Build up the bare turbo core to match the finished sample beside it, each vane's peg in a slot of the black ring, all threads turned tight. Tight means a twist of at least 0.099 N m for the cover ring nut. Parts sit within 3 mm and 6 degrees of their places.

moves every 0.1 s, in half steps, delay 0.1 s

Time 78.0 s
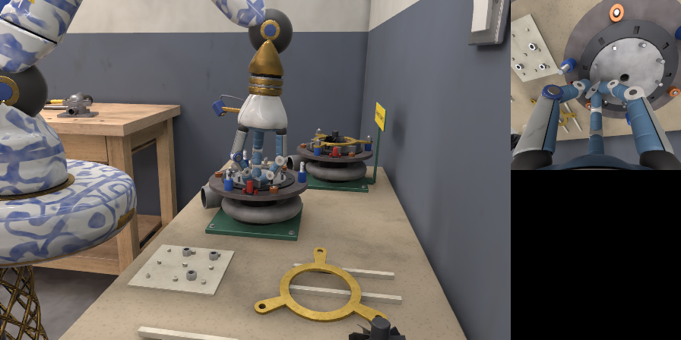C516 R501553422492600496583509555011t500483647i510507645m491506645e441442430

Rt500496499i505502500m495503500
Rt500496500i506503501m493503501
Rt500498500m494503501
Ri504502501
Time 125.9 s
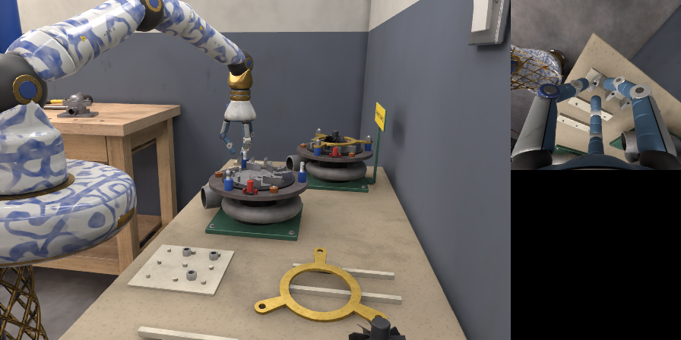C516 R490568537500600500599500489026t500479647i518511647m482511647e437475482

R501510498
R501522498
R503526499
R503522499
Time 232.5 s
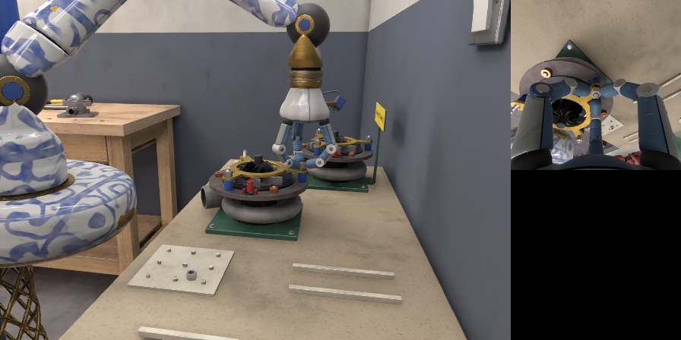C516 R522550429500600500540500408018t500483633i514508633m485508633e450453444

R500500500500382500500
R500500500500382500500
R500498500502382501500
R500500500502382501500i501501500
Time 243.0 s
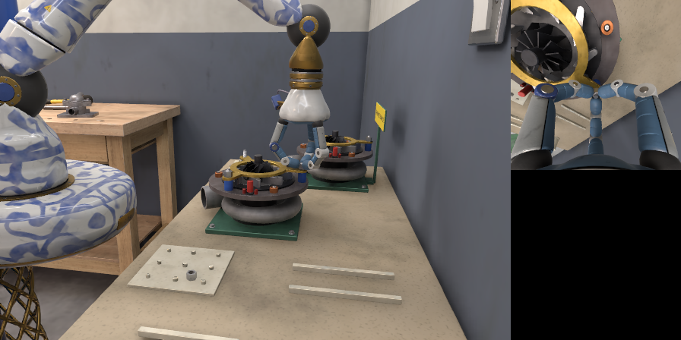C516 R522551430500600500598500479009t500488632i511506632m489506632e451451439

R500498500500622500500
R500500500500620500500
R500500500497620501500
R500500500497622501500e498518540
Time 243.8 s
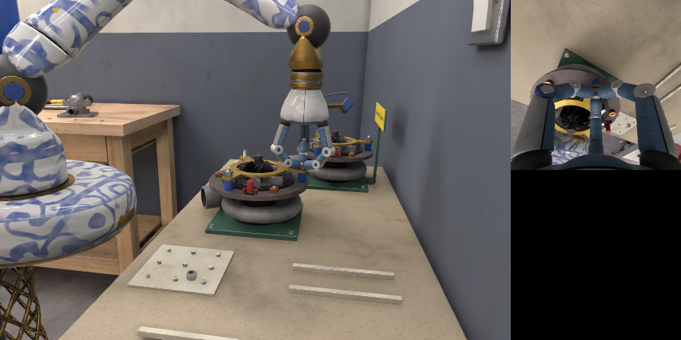C516 R522551429500600501463500407009t500488632i510506632m489506632e451457451

R500498500498614499500e500522536
R500498500500572500500
R500500500500528500500
hold
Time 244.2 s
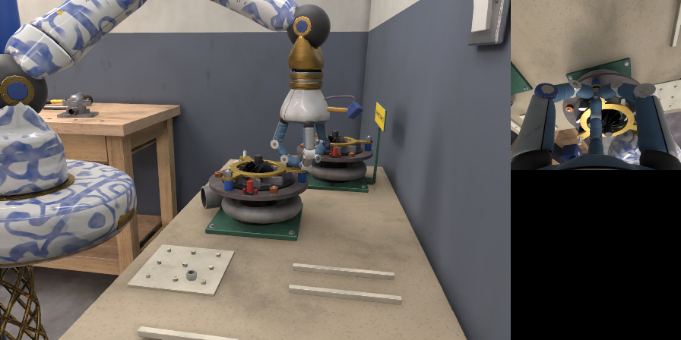C516 R522551430500600500415500448009t500488632i511506632m489506632e451460456

hold
R500500500500496500500t500504498i496496496m504496497
R498500499500486500500t500501499i498499499m502499499
R498500499500462500500t500499500i501500500m500501500
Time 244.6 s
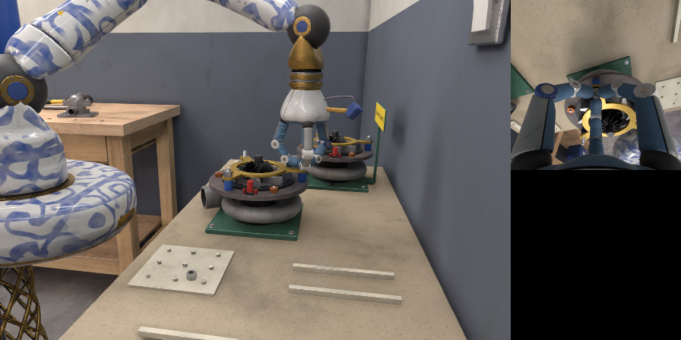C516 R522551430500600500417500445009t500488632i511506632m489506632e450460456

R500500500500438500500t500499500i501501500m499501500
R500500500500412500500t500498500i502501500m498501500
R500500500500392500500t500498500i502501500m498501500
R498498499500384500500t500497500i502501500m498502500
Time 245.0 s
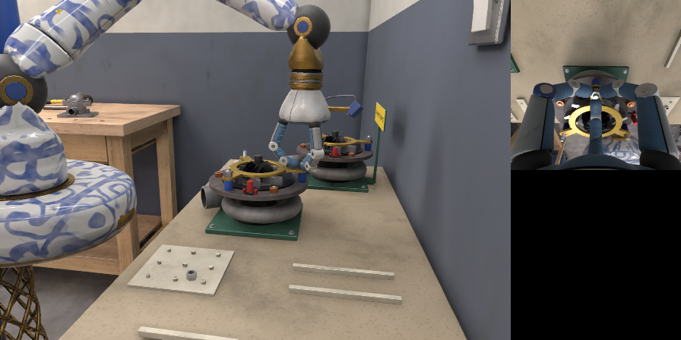C516 R522551430500600500451500413014t500485633i513508633m487507632e450456451

R500498500500382500500e499484472
R500498500503382499500m499501500
R500500500502382501500i501500500
R501500498500384500500
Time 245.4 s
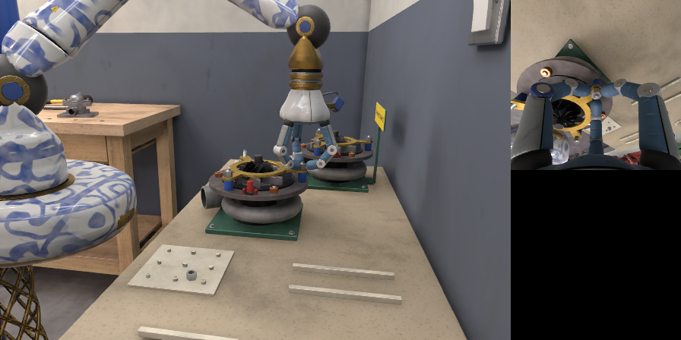C516 R522551430500600500533500406018t500483633i514509633m486509632e450453444

R500498500500382500500
R500498500503382499500
R500500500502382501500e501492475
R500500500500384500500
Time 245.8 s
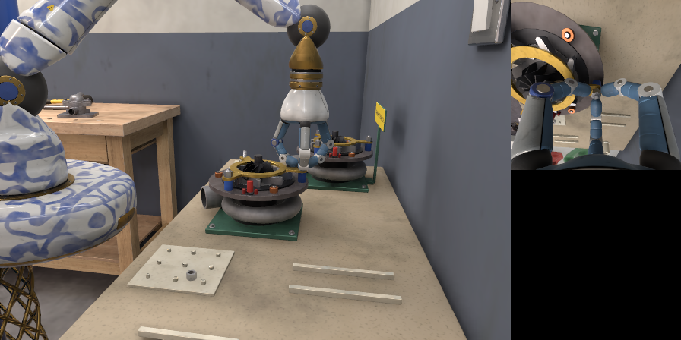C516 R522551430500600500592500462018t500483633i515509633m486509632e450451438

R499500502500382500500
R498498499502382501500
R501500498502382501500
R500500500500384500500
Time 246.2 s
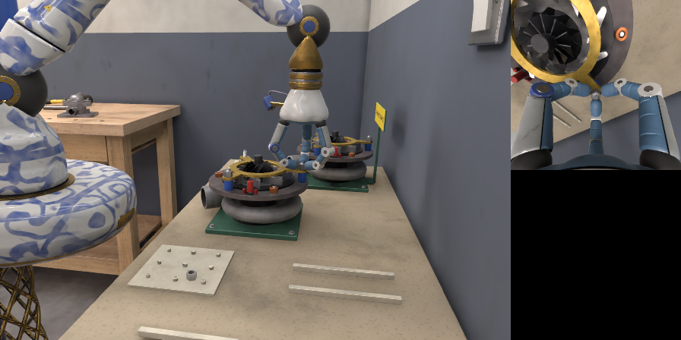C516 R522551430500600500590500544018t500483633i515509633m486509632e451449432

R500500500501384498500
R500498500500382500500
R500498500502382501500e502500477
R500500500502384501500
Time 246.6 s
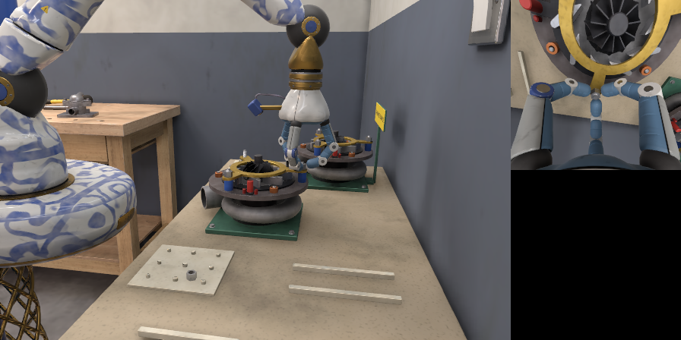C516 R522551430500600500527500596018t500483633i515509633m486509632e451449426

R500500500500384500500
R500500500500384500500
R500500500500382500500
R500500500503382499500
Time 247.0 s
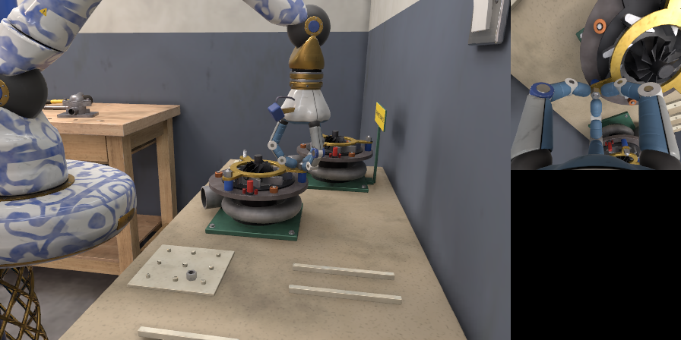C516 R522551430500600500447500584018t500483633i515509633m486509632e452449421

R500498500503390499500
R498498499500428500500
hold
R500500500500496500500
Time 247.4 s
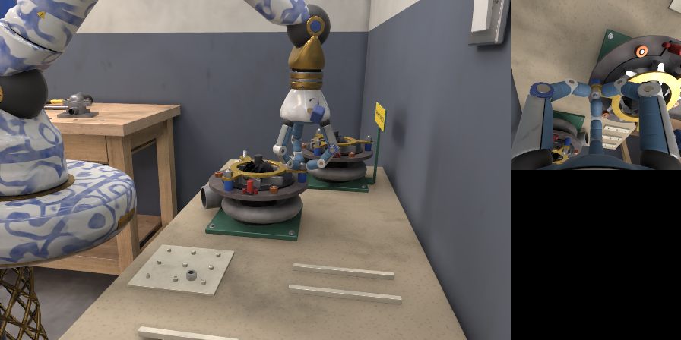C516 R522551430500600500407500536018t500483633i515509633m486509632e452449417

hold
hold
R500500500500502500500t500503500i498499500m502499500
R500500500500504500500t500505500i496497500m504497500
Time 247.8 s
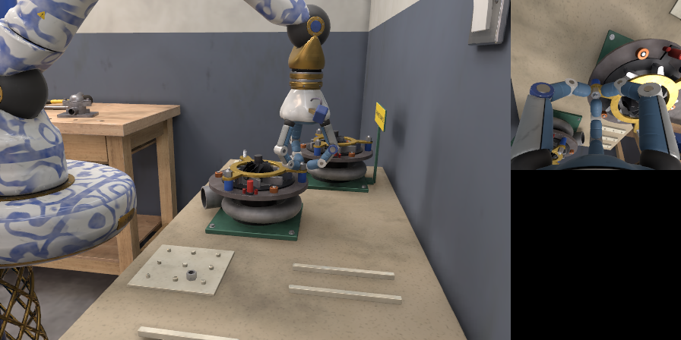C516 R523551430500600500407500536017t500484633i514508633m486509632e452449417

R500500500500514500500t500505500
R498500499500526500500t500505500i496497500m504497500
R498500499500548500500t500500499i499500499m500500501
R500500500500572500500t500505496i492496494m507496495e498498523
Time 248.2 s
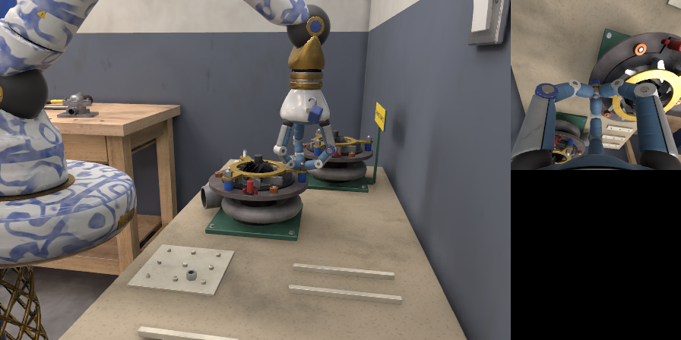C516 R523551430500600500416500554010t500487634i512506633m489507633e452449418

R500500500500594500500t500511491i485492487m515491487
R500500500500606500500t500516488i480489482m519489481
R500498500500612500500t500515489i481489483m518489483
R500498500499614502500i482489484m519490483
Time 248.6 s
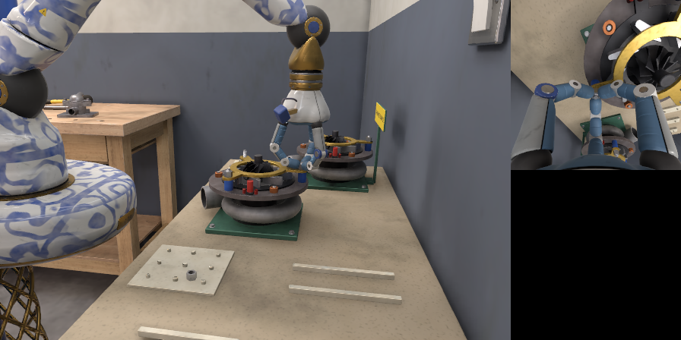C516 R523551430500600500482500598008t500488632i510506632m490506632e451448423

R500498500499614502500
R500498500498614499500
R498498499498612499500e496502535
R500498500500614500500
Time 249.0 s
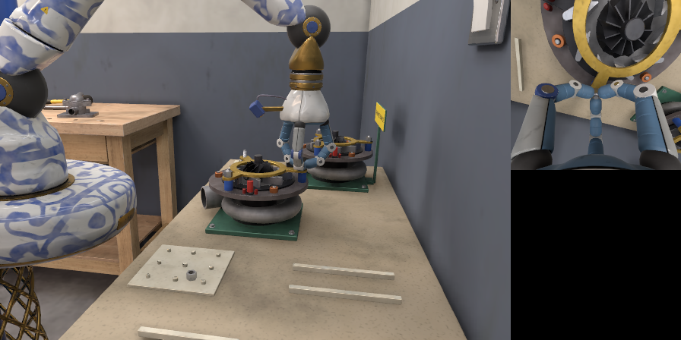C516 R522551430500600500559500581008t500489632i510507632m490506632e451449429

R500498500499614502500
R500498500499614502500
R500498500500614500500
R500500500498612499500
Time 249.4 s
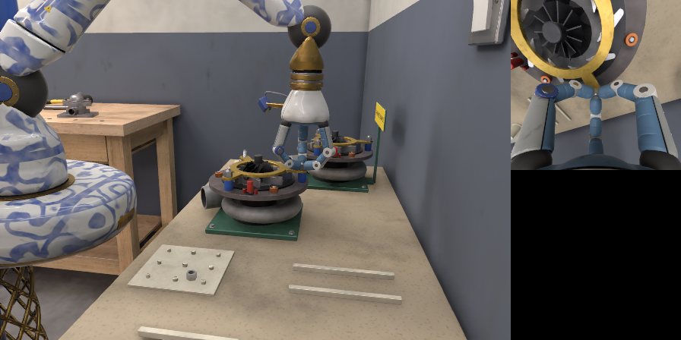C516 R522551430500600500598500521008t500488632i510506632m490506632e451450434

R500500500498612499500
R500498500500614500500e499510533
R500498500500614500500
R500500500499614502500
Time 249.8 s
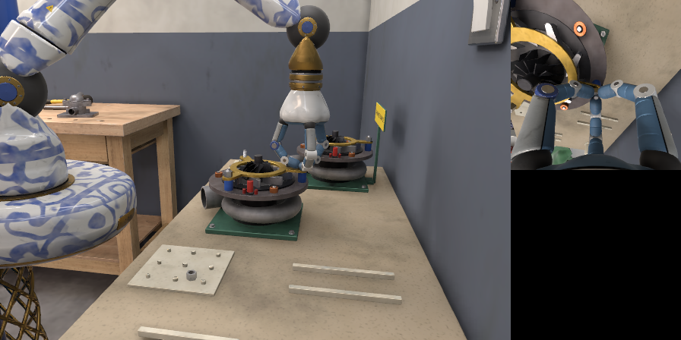C516 R522551430500600500583500444008t500488632i510506632m490506632e450452441

R500500500499614502500
R500500500500614500500
R500500500500612500500
R500500500500612500500e500516534
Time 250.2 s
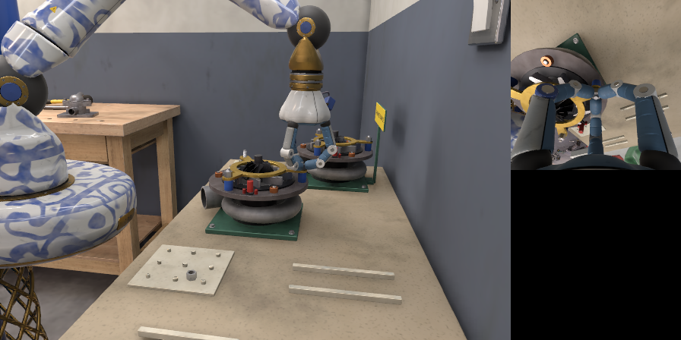C516 R522551430500600500516500401008t500489632i510506632m490506632e450454446

R500500500499602502500
R500500500497588501500
R501498498500568500500
R499498497500552500500t500510492i486490488m515492486
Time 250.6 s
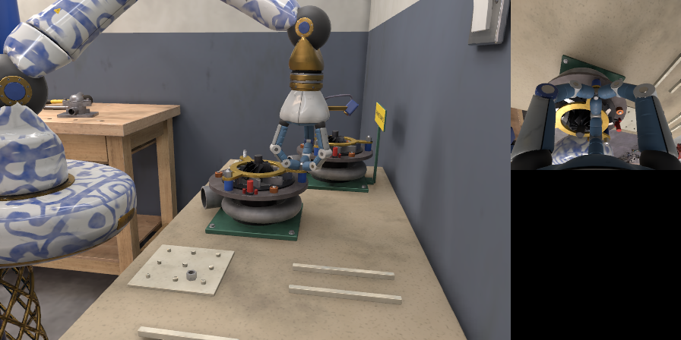C516 R522551430500600500454500411008t500489632i510506632m490506632e451457452

R501500498500544500500t500509493i488491490m514492488
R500500500500542500500t500511492i486490488m516491486
R500500500500542500500t500513490i484489486m517490484
R501500498500542500500t500515489i481489484m519489482
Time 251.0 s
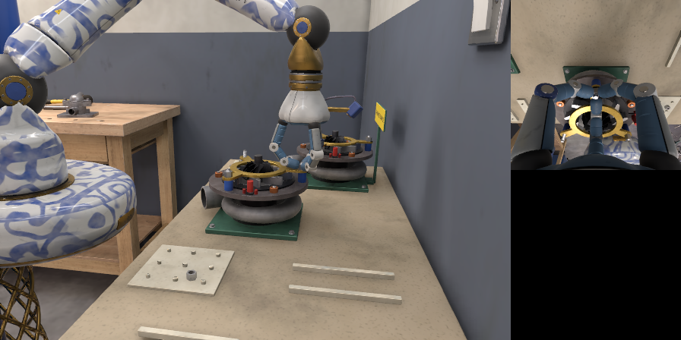C516 R522551430500600500429500429009t500488632i511506632m490506632e450458454

R501500498500532500500
R501500498500522500500
R501500498499516502500
R500500500500494500500
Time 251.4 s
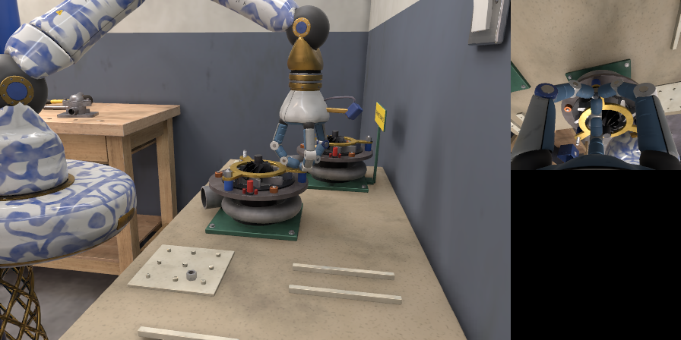C516 R522551430500600500417500444009t500488632i512506632m490507632e451459455

hold
hold
hold
hold
Rt500509494i488493491m512492490
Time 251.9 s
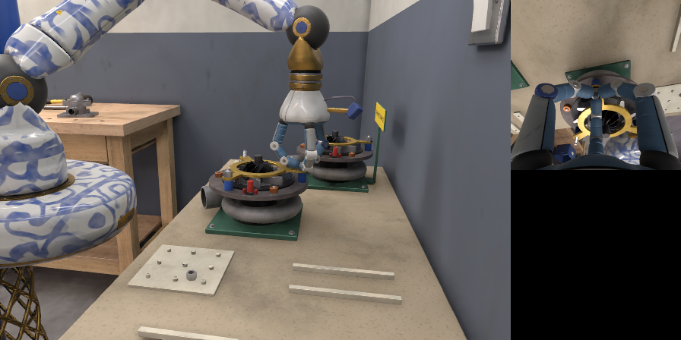C516 R522551430500600500421500439009t500488632i511506632m490506632e450459455

Rt500502499i498499499m502498499
Rt500499500i501500500m499500500
Rt500498500i501501500m499501500
Rt500498500i501501500m498501500
Rt500497500i502501500m498501500
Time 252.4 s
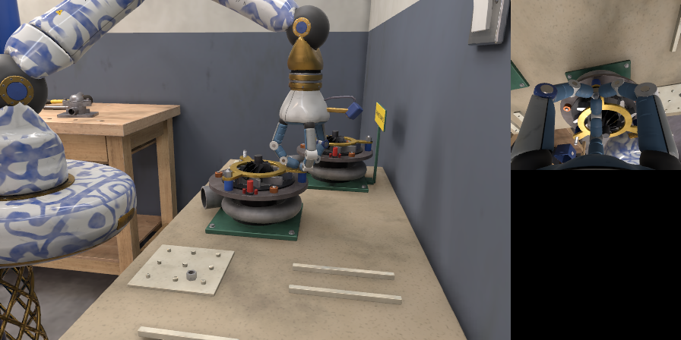C516 R522551430500600500421500439013t500486633i513507633m488508633e450459455

Rt500494500i505504500m494503500
hold
Ri503502500
hold
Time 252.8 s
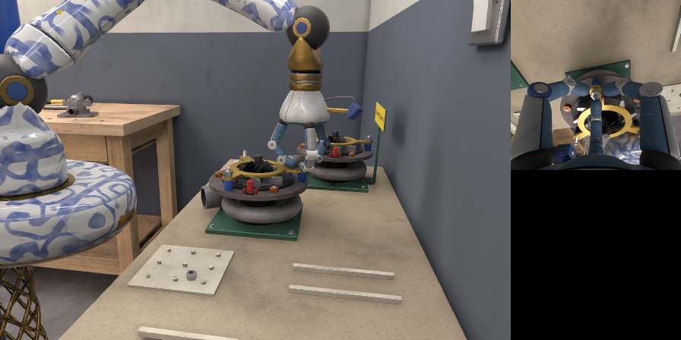C516 R522551430500600500421500439024t500480633i517510633m483510632e450459455

R499490497
R499470497
R493452491
R479452475
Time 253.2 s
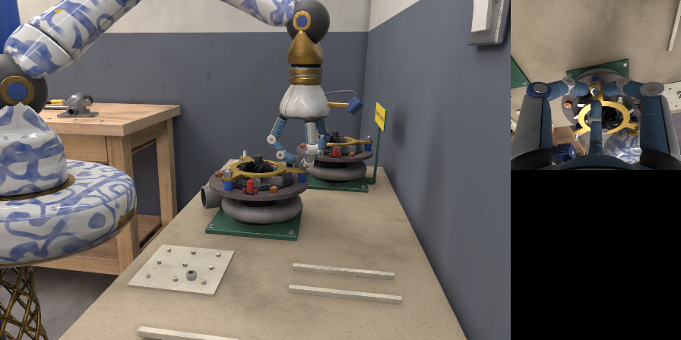C516 R521545428501600500421501439024t500480633i517510633m483510633e449456454

R461466454
R441492434
R429516419
R423538408499498502500
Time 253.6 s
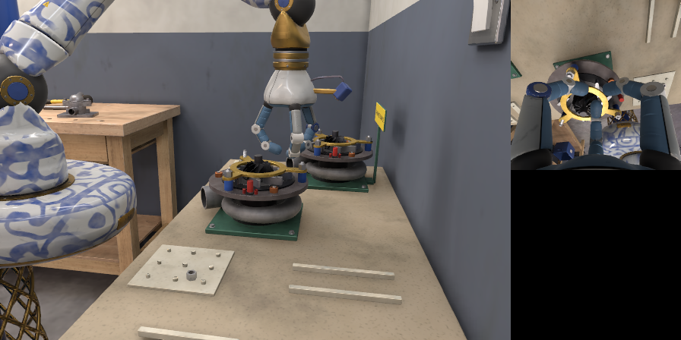C516 R511543416501600501421501439024t500480633i517510633m483510633e443449449

R420552405
R419560407500498500500e507490464
R422562410
R424566411
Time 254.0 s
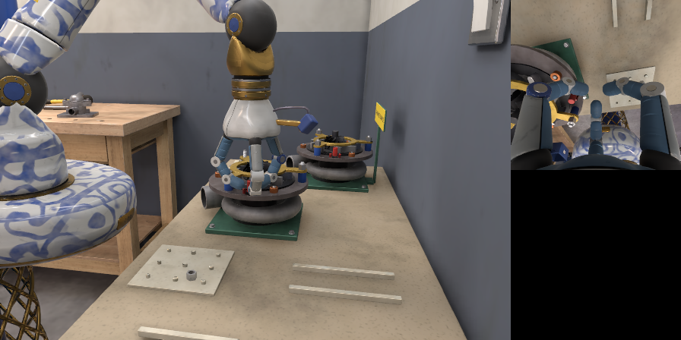C516 R494555397501600501422501438025t500480633i517510633m483510633e443446440

R427566414499498502500
R432562422
R445554435
R458542451498500499500
